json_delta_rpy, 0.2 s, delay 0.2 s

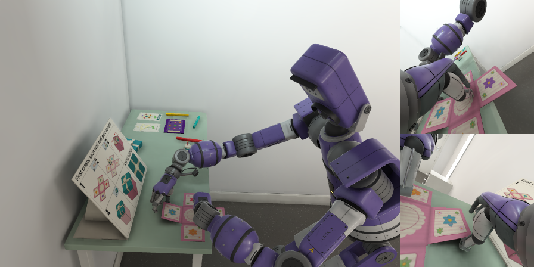R 670 -12 840, 19 37 -91, 42 80 42, 37, tips 15 11 112, 15 82 113, 6 44 74, -10 40 66. L 509 -15 840, 10 -36 -93, 1 93 -36, 0, tips 16 -37 124, 16 -58 125, 6 -44 74, -10 -40 66. Base. Camera 564 798 1653, -3 -87 -50, -100 1 5

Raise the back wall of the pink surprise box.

{"right": {"position": {"x": -13.1, "y": 1.7, "z": 15.9}, "rotation": {"roll": 0.2, "pitch": -0.3, "yaw": 5.4}}, "left": {"position": {"x": 0.2, "y": 0.5, "z": -0.4}, "rotation": {"roll": 0.2, "pitch": -0.2, "yaw": 0.0}, "grip": 0.03, "thumb": {"thumb_x": -0.7, "thumb_y": 1.1, "thumb_z": 0.1}}}
